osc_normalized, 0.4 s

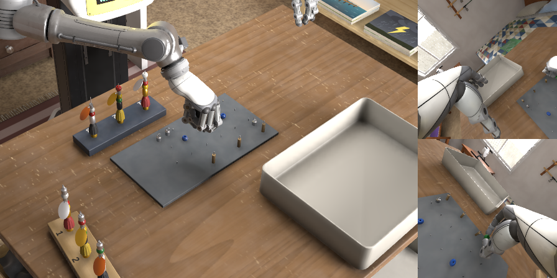R 719 -118 95, 7 -8 -99, 92 40 3, 2, tips 18 38 122, 19 65 123, 7 47 75, -11 45 66. L 677 136 323, 0 0 -100, -100 0 0, 104, tips 9 10 133, 25 -112 135, 6 -113 135, -11 -113 131. Camera 1686 -809 1203, -58 43 -69, 56 83 5

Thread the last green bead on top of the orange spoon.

[-0.383, -0.409, 0.234, -0.002, 0.003, -0.185, 1.00, 0.000, 0.000, 0.000, 0.000, 0.000, 0.000, 0.000, 0.000, 0.000, 0.000, 0.000, 0.000, 0.001, -0.002, 0.000, 0.000, 0.000, 0.000, -1.00, 0.000, 0.000, 0.000, 0.000, 0.000, 0.000, 0.000, 0.000, 0.000, 0.000, 0.000, 0.000]
